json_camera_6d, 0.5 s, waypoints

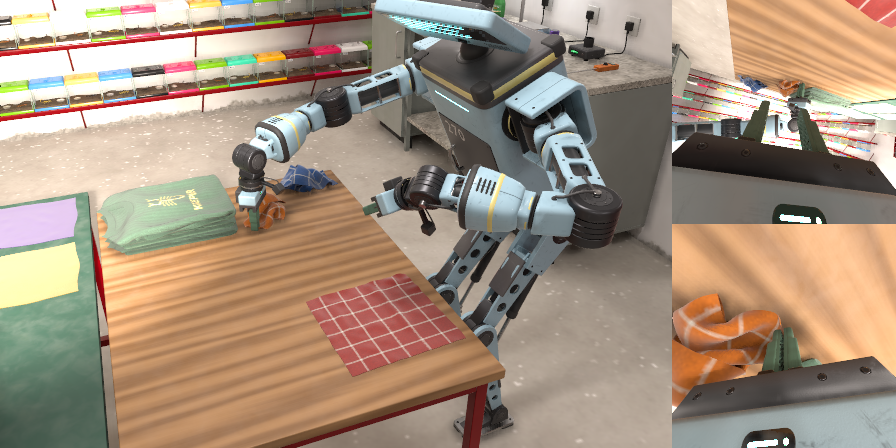R -230 4 1786, 1 87 50, -16 50 -85, 3. L 94 -39 1450, -46 17 87, -82 30 -49, 40. Base. Camera 1693, -2 -86 -50
{"right": {"position": [-0.230, 0.004, 1.786], "rotation": [0.987, 0.072, -0.142, -0.159, 0.495, -0.854], "gripper": 0.003}, "left": {"position": [0.094, -0.039, 1.450], "rotation": [0.347, 0.938, 0.002, -0.816, 0.304, -0.491], "gripper": 0.040}, "base": [0.000, 0.000, 0.000]}

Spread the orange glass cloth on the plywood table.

{"right": {"position": [-0.220, -0.024, 1.769], "rotation": [0.991, 0.114, -0.070, -0.119, 0.501, -0.858], "gripper": 0.004}, "left": {"position": [0.093, -0.039, 1.450], "rotation": [0.347, 0.938, 0.002, -0.816, 0.303, -0.492], "gripper": 0.040}, "base": [0.000, 0.000, 0.000]}
